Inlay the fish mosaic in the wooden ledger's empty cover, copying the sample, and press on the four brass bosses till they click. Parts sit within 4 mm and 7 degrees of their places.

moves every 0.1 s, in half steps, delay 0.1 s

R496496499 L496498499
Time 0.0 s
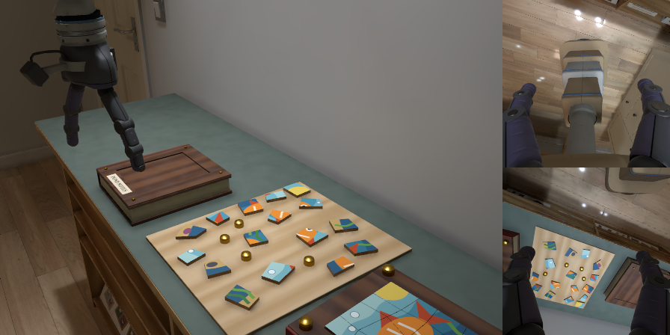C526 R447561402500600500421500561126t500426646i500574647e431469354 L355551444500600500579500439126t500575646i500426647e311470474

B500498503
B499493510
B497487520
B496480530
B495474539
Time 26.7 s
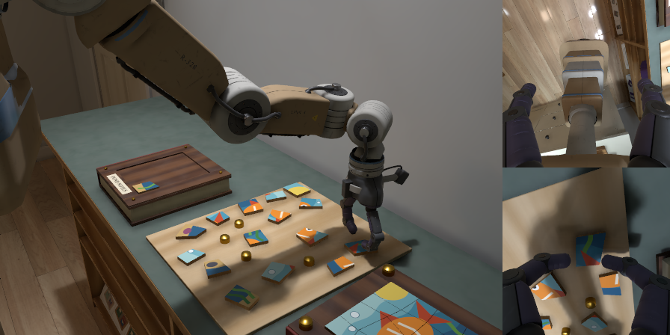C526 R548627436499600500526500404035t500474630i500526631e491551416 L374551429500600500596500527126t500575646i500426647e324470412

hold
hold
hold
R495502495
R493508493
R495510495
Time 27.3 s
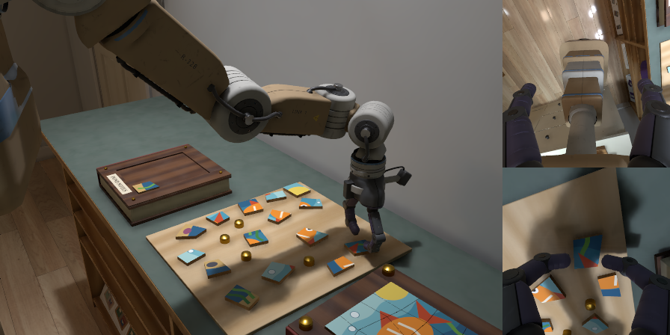C526 R548628435500600500525500403035t500474630i500526631e491551416 L374551429500600500596500527126t500575646i500426647e324470412

R496508497
R498504498
R498500498
hold
R498496496
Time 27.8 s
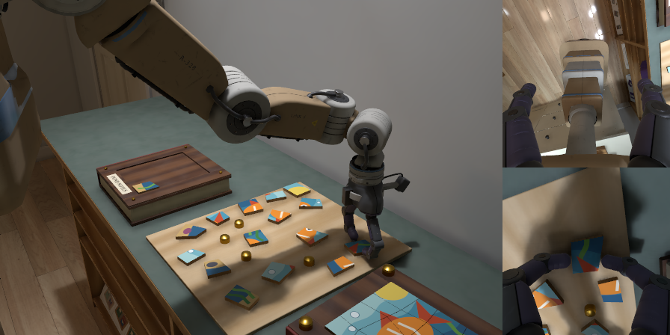C526 R548630435500600500525500403035t500474630i500526631e491551416 L374551429500600500596500527126t500575646i500426647e324470412

Rt500504500i500494499
hold
Rt500504500
Rt500498500i500499500
Rt500502498i500493497
Rt500506497i500488494
Rt500511495i500483491
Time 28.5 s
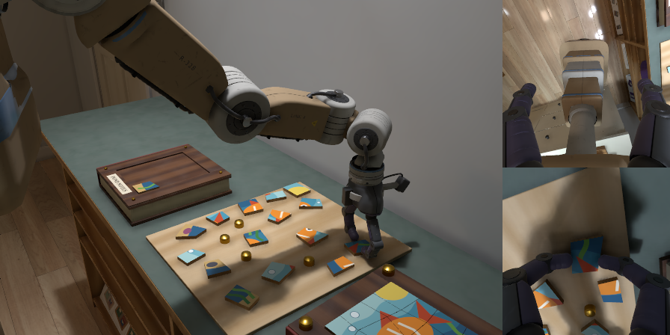C526 R548630435500600500525500403028t500476630i500521631e491551416 L374551429500600500596500527126t500575646i500426647e324470412

Ri500484492
Ri500483492
R498492496i500484492
R498488496i500484493
R498482496t500510495i500485493
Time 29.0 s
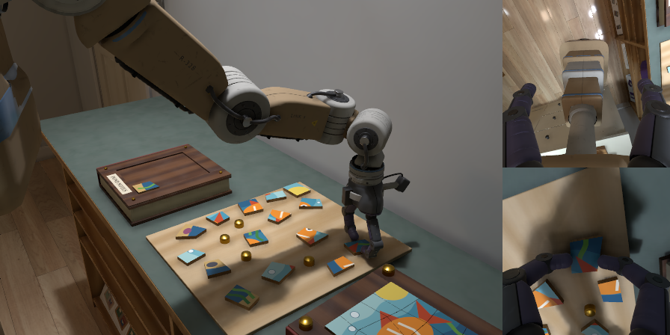C526 R548630435500600500525500403028t500476630i500521630e491551416 L374551429500600500596500527126t500575646i500426647e324470412

R498476496t500510496
R496476497t500509496i500486494
R498478498i500487494
R498482498
R498488498t500508496i500488494
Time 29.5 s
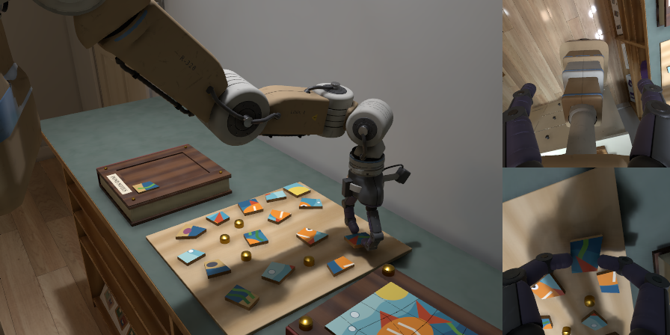C526 R548625435500600500525500403028t500476630i500521631e491552415 L374551429500600500596500527126t500575646i500426647e324470412

hold
Ri500489495
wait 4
R498494496
hold
hold
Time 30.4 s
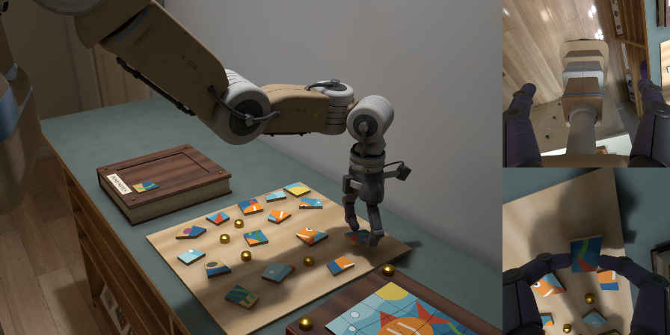C526 R548624435500600500525500403028t500476630i500521631e491552415 L374551429500600500596500527126t500575646i500426647e324470412

hold
R488496502500492500500
R477496507500480500500
R465494513500468500500
R454492520500456500500
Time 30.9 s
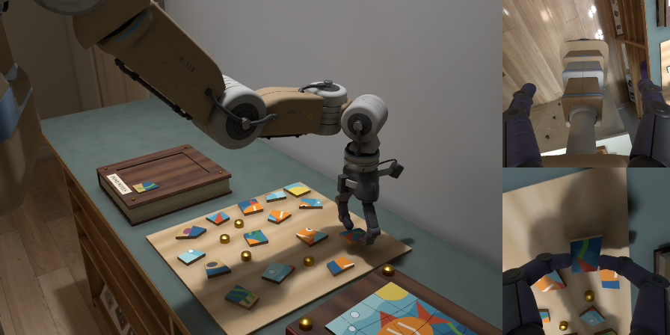C526 R544624437500600500538500408028t500476630i500521631e488555414 L374551429500600500596500527126t500575646i500426647e324470412

R443492526500446500500
R439492528500442500500
R437490530500440502500
R435488531502438502500
R437486528502438502500
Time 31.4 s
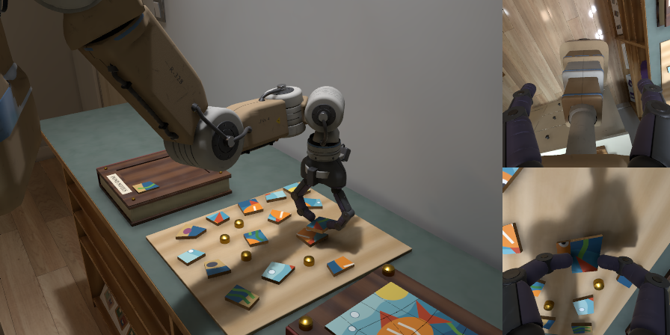C526 R529623445501600499578499437028t500476630i500521631e481561409 L374551429500600500596500527126t500575646i500426647e324470412

R435486531500438502500
R436484532500438502500
R435484531500438502500
R437486530502438502500
R439486530502438502500
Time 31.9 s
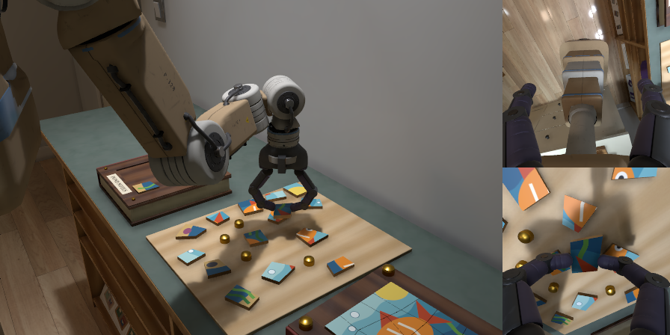C526 R510619455500600499600500498028t500476630i500521631e475566403 L374551429500600500596500527126t500575646i500426647e324470412

R435486531500438502500
R437486530500440500500
R438488532502438500500
R437488530502438502500
R437490530500438502500
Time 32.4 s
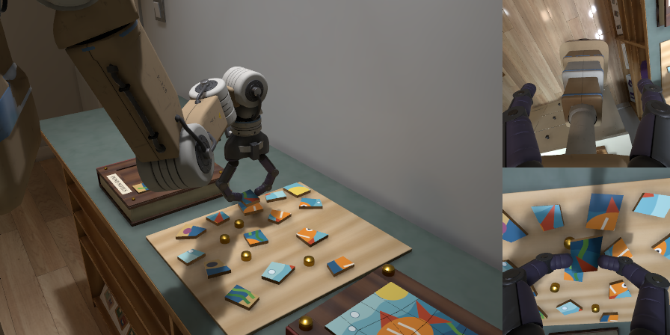C526 R494617463501600500587500550028t500476630i500521631e471567403 L374551429500600500596500527126t500575646i500426647e324470412

R435492531500438502500
R433494531500438502500
R436494532502438502500
R436496532502438502500
R437496530500438500500
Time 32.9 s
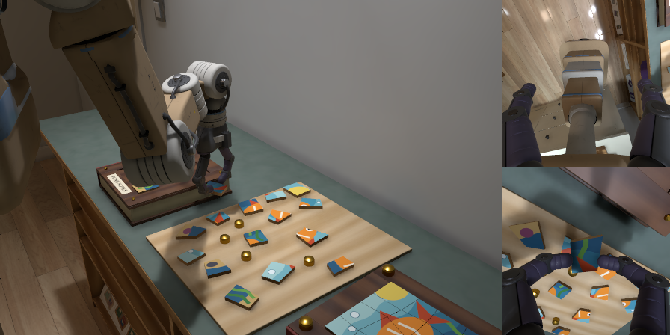C526 R475616474500600500538500592028t500476630i500521631e463567409 L374551429500600500596500527126t500575646i500426647e324470412

R433496531500436500500
R435496531502438502500
R435496531502440502500
R437496530500440500500
R443496528500444500500
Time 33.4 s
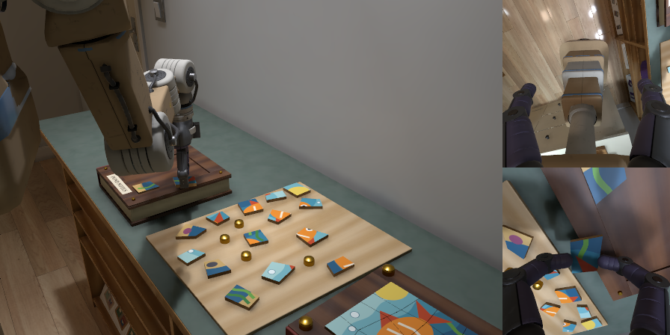C526 R457616483501600499479501598028t500476630i500521631e455565416 L374551429500600500596500527126t500575646i500426647e324470412

R448496523502452502500
R460496517502462502500
R471496512500472500500
R481496507500484500500
R490496501500492502500
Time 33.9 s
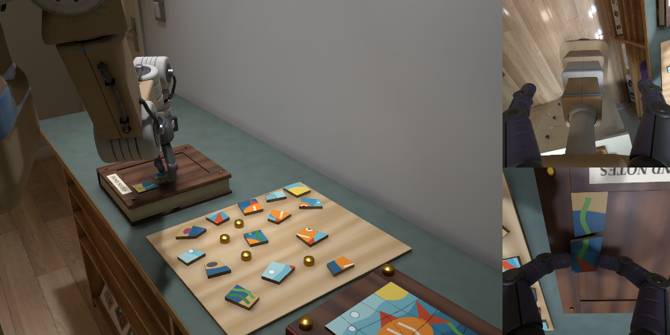C526 R448616488500600499449501586028t500476630i500521631e451563420 L374551429500600500596500527126t500575646i500426647e324470412

R496496501502496502500
hold
hold
hold
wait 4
R502502500
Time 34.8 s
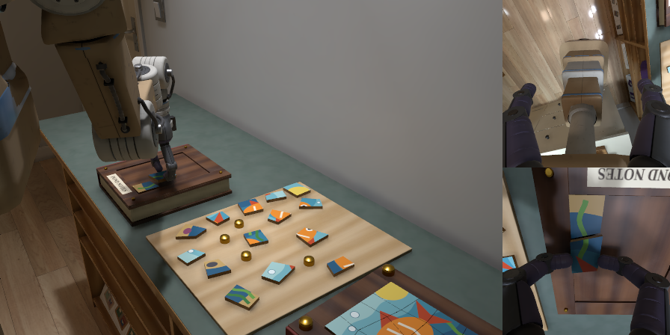C526 R447616488500600500447500585028t500476630i500521631e450562420 L374551429500600500596500527126t500575646i500426647e324470412

R504506501500500498500
R504506499
R500506498
R498506498
R498504496
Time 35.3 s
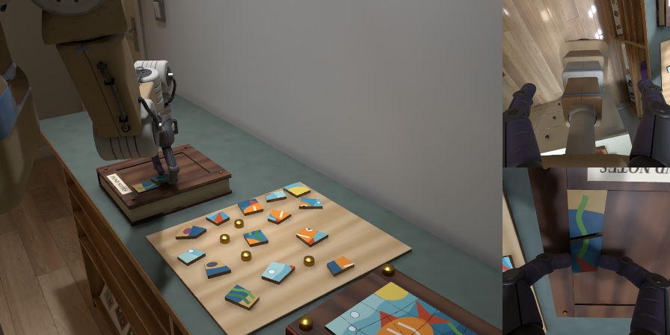C526 R448619489500600500447500585028t500476630i500521631e450562421 L374551429500600500596500527126t500575646i500426647e324470412

R499502496
R499502496
R499500494
hold
hold
